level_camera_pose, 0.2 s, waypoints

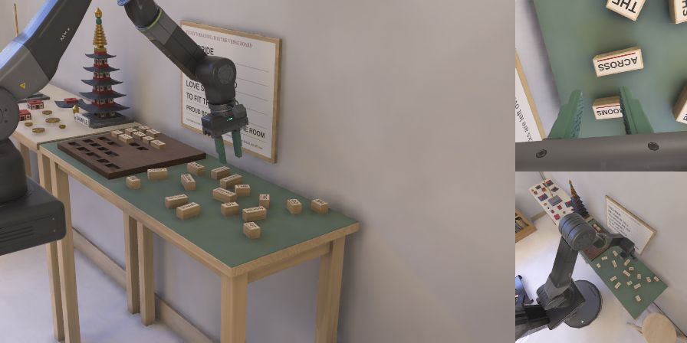R -55 510 1538, 16 98 9, -79 18 -59, 38. Base. Camera 1324, 1 34 94, 100 -3 0
R486627634516598509421518441038 B500500500

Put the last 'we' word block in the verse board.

R521629604518598511421521442038
